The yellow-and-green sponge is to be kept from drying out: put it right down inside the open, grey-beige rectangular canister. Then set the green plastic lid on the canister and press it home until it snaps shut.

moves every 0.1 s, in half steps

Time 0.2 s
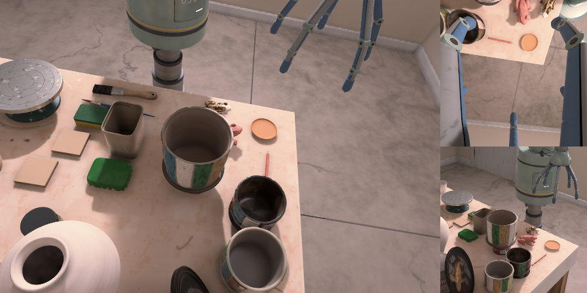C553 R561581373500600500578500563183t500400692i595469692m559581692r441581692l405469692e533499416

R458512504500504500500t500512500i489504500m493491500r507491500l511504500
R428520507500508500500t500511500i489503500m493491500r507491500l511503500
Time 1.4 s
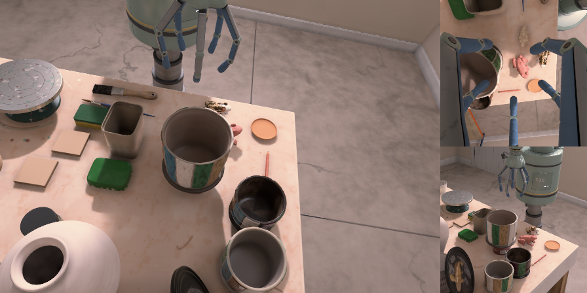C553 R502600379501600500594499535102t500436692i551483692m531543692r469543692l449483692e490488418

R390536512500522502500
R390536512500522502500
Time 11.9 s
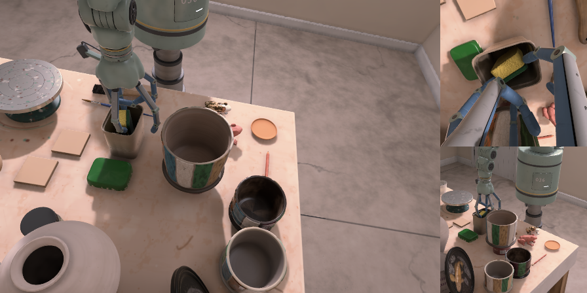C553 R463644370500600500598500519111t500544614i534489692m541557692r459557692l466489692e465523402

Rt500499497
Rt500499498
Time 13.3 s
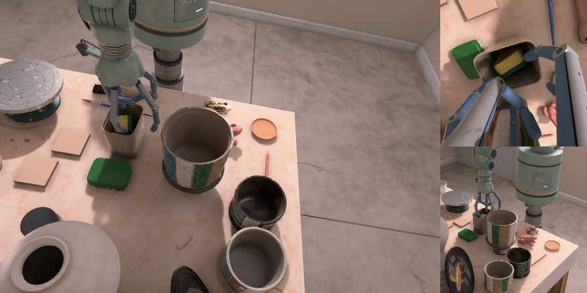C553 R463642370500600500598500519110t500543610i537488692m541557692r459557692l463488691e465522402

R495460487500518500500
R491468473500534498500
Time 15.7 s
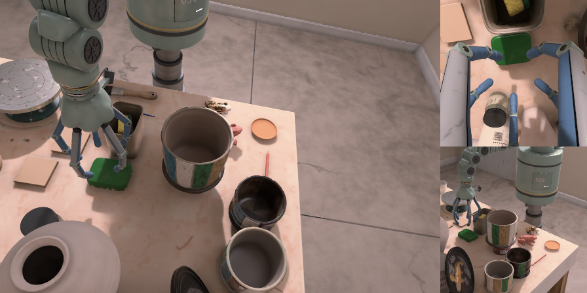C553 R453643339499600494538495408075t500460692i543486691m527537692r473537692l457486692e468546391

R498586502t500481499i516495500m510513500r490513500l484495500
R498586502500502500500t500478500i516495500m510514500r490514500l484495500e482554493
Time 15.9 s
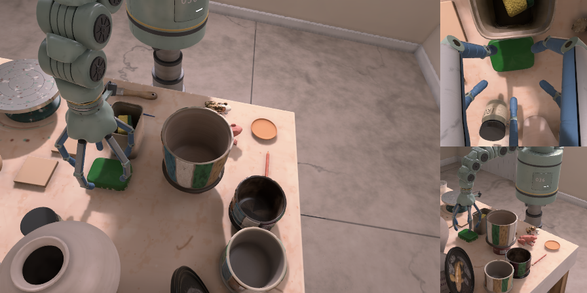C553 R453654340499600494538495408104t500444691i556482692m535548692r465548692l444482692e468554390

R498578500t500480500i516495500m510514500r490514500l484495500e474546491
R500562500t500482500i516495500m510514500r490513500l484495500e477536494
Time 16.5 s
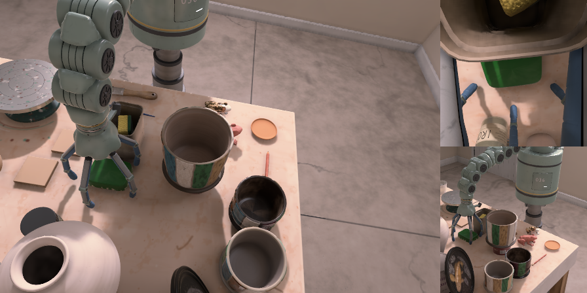C553 R453667340499600494537495407145t500421692i574476692m546564692r454563692l426476692e464564390

hold
hold
Rt500504500i498500500m489485501r513482501l515505500
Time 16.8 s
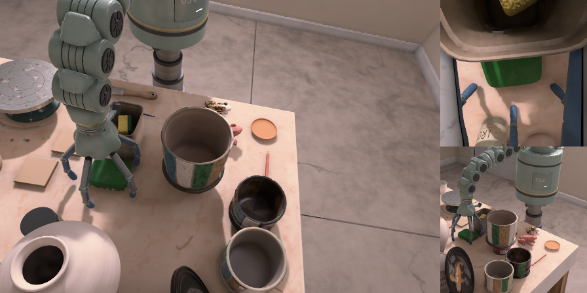C553 R453667340499600494537495407145t500421692i574476692m546564692r454563692l426476692e464564390

Rr514481502
R500500500m490487500r514481501l513504500
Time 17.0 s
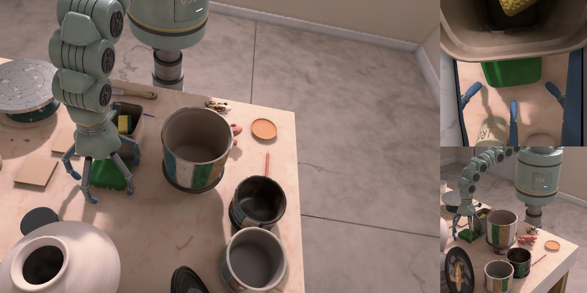C553 R453667340499600494537495407121t500425692i573476692m538552693r465549693l438480692e464564390

Rm495493499r514481499
Rr513482498
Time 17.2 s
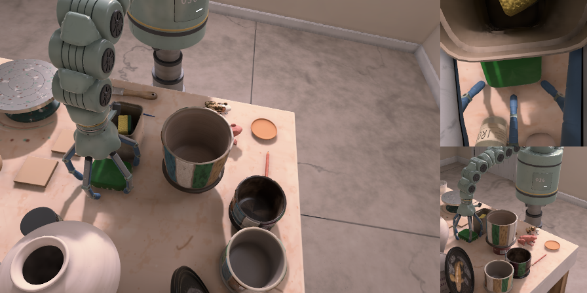C553 R453667340499600494537495407108t500425692i573476692m534547692r472538693l442481692e464564390

hold
hold
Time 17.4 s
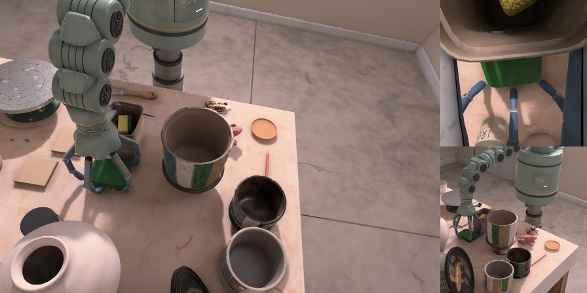C553 R453667340499600494537495407098t500425692i573476692m533545692r480528692l442481692e464564390

hold
hold
Rt500511500i498501500m498498500r502497500l502501500
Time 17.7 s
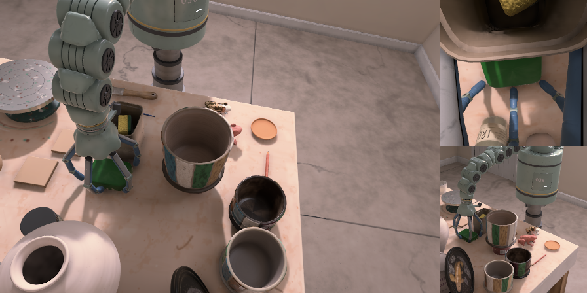C553 R453667340499600494537495407097t500425692i573476692m533545692r481526692l442481692e464564390

Rt500514500i496501500m497496500r503496500l504501500
Rt500512500i496501500r503496500l504501500
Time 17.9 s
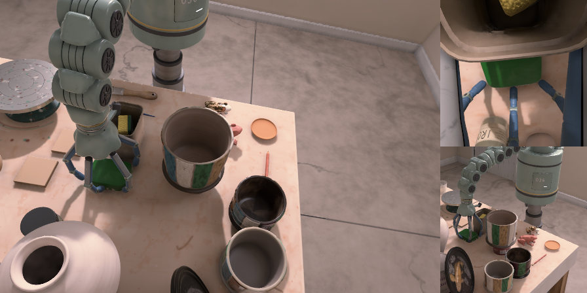C553 R453667340499600494537495407087t500435692i571477692m531543692r483524692l444482692e464564390

Rt500507500i495501500m497496500r503496500l504501500
Rt500501500i495501500m500500499r500499500l504501500
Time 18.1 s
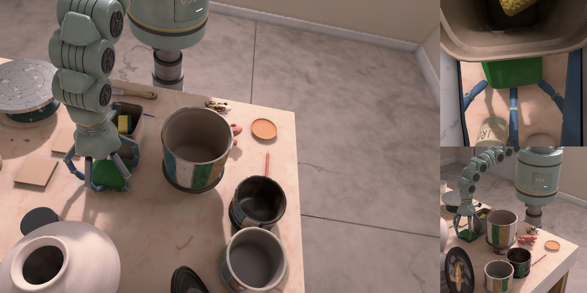C553 R453667340499600494537495407084t500438692i568478691m531542692r483523692l446483692e464564390

Ri495502500l504501500
Ri495502500l505502500
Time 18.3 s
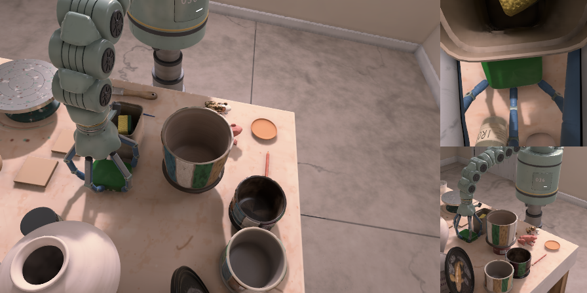C553 R453667340499600494537495407085t500437692i565479691m531543691r483524692l449484692e464564390

Ri499500500
Rt500507500i492503501m495493500r506492498l507502499
Rt500519498i475508499m485480496r515479491l523507495
Rt500530496i459513496m477468492r523469484l538512491
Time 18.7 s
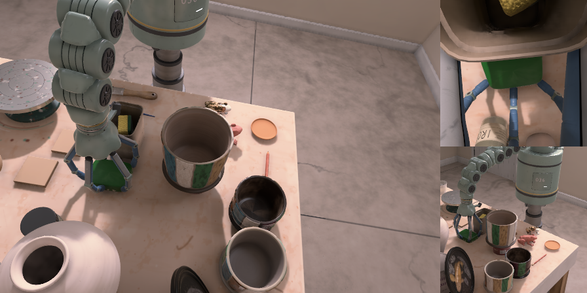C553 R453667340499600494537495407081t500439692i564479692m530541691r484523692l451484692e464564390

Rt500532495i455515493m475465489r525466481l541513489
Rl541513489
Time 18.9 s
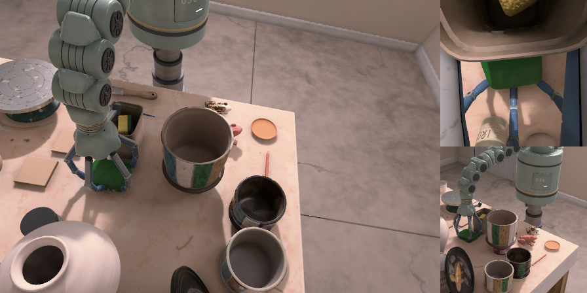C553 R453667340499600494537495407079t500440691i563479691m529540691r484522691l451484691e464564390

hold
hold
R500476500
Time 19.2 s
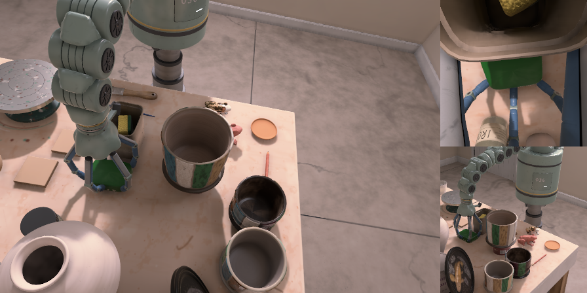C553 R453667340499600494537495407079t500440691i563479691m529540691r484522691l451484691e464564390

R500448500
R502416500
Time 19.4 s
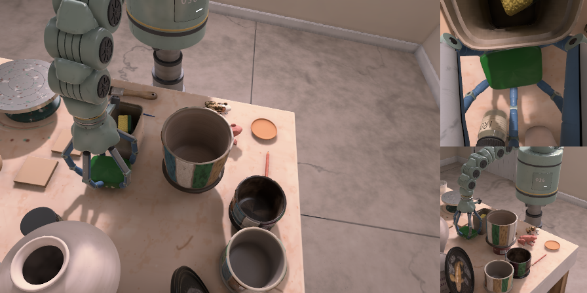C553 R453660340499600494537494407079t500440691i563479692m529540691r484522691l451484691e464558389

R501402504
R500390502
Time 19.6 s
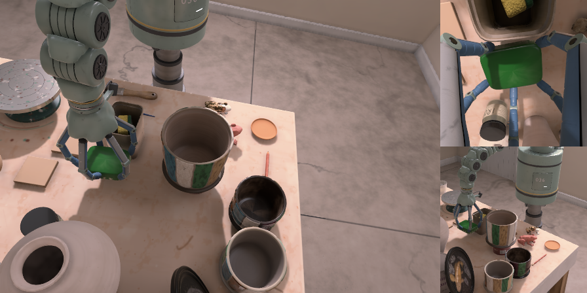C553 R453649340499600493537494407079t500440691i563479691m529540691r484522691l451484691e464547389

R501392508502498500500
R506400513502484500500
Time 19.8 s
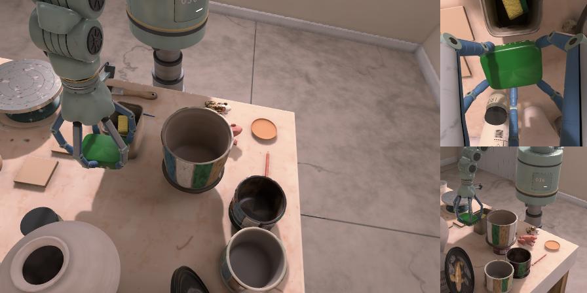C553 R454638341499600493539494408079t500440691i563479691m529540691r484522691l451484691e464537391

R508414519502468500500
R508430523502454500500
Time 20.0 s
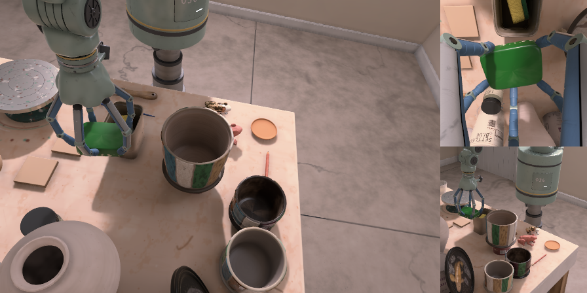C553 R455630343500600493551494414079t500440691i563479691m529540691r484522691l451484691e464527393

R507452529502446500500
R509466529502442500500
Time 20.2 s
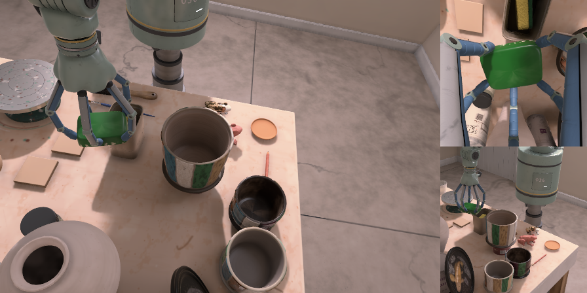C553 R456625347501600494567494426079t500440691i563479691m529540691r484522691l451484691e463520395

R513480536502442500500
R515490536500442500500
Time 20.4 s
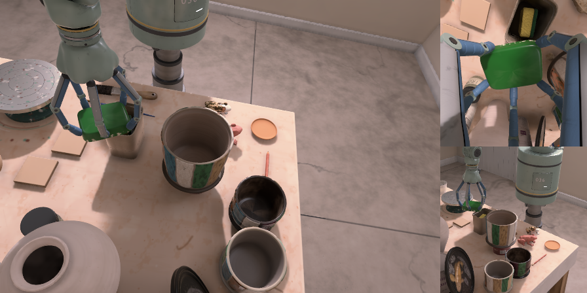C553 R457623350502600494581494442079t500440691i563479691m529540691r484522691l451484691e462516397

R514504540502442500500
R513510536502442500500
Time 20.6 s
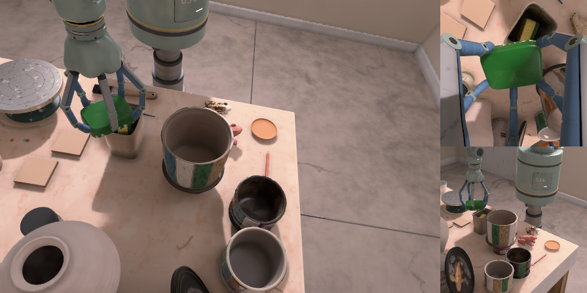C553 R459624354504600495592495461079t500440691i563479691m529540691r484522691l451484691e462514399

R513514536502442500500
R513516538500442500500
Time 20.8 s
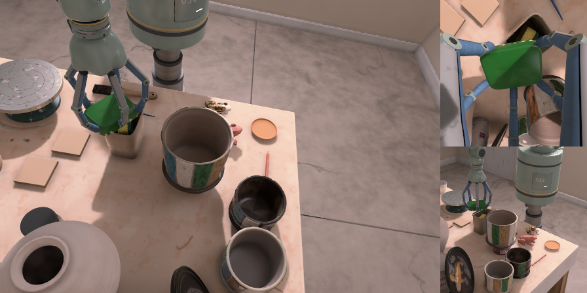C553 R460625358504600496598495481079t500440691i563479692m529540691r484522691l451484691e462513401

R514520540502442500500
R515524538500442500500
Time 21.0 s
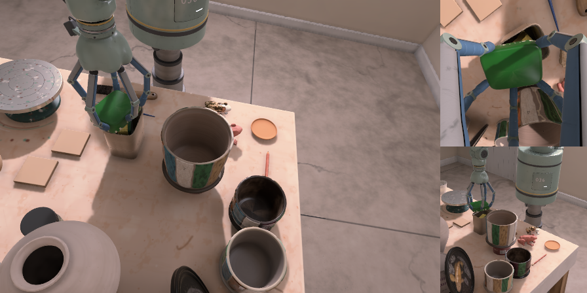C553 R462628362505600497600495502079t500440691i563479691m529540691r484522691l451484691e462512402

R516528540500442500500
R512532534502452500500
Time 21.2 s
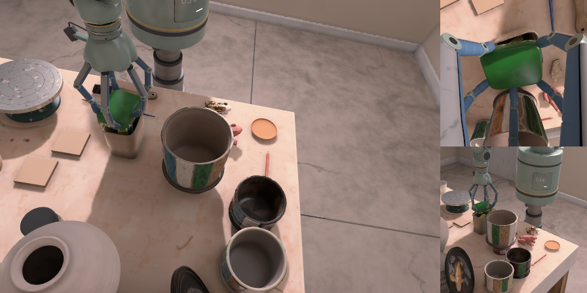C553 R463631367506600498597495522079t500440691i563479691m529540691r484522691l451484691e463513403

R508530521500466500500
R504520511500482500500
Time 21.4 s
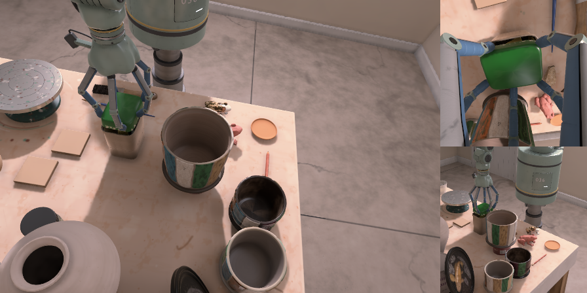C553 R464634369506600499595495532079t500440691i563479691m529540691r484522691l451484691e463515403

R503506506
R500500500
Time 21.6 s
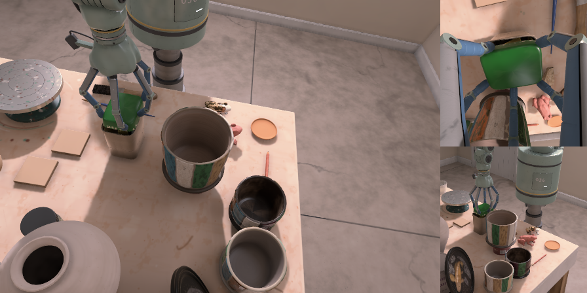C553 R464634369506600499594495533079t500440691i563479691m529540691r484522691l451484691e463515403

R500500500500500500500
Rm475467489r524467482l541514489
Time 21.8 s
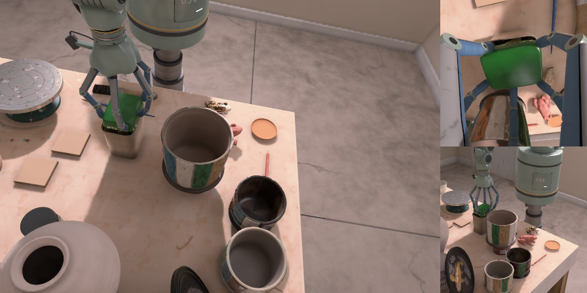C553 R464634369506600499594495533079t500440691i563479691m529540691r484522691l451484691e463515403

R498506500500504500500
R495516497500510500500
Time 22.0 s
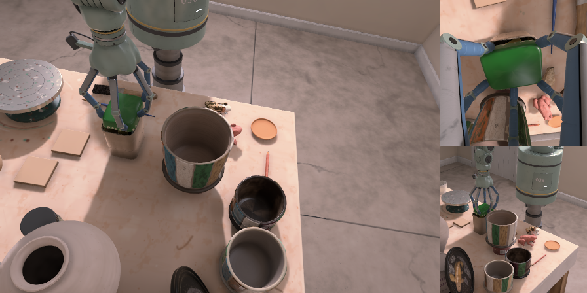C553 R464635369506600499595495531079t500440691i563479691m529540691r484522691l451484691e463515403

R495518497500512500500
R498514498
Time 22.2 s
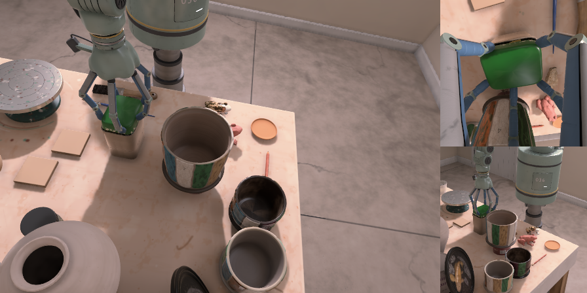C553 R463637368506600498596495527079t500440691i563479691m529540691r484522691l451484691e462517402

R498510500
R500512500
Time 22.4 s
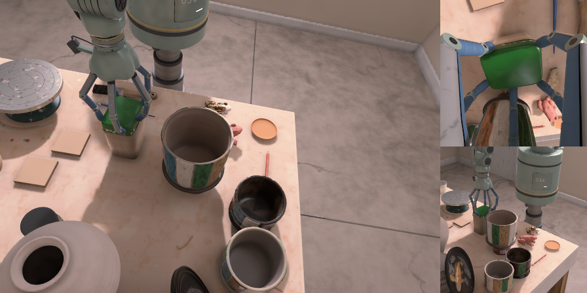C553 R463638368506600498596495527079t500440691i563479691m529540691r484522691l451484691e462518402

R500514500
R500518502
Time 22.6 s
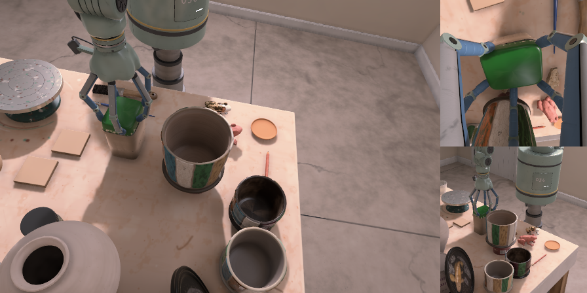C553 R463638368506600498596495527079t500441691i563479691m529540691r484522691l451484691e462518402

R498524502m474467489r523467483
R498528502i457514494r524466482
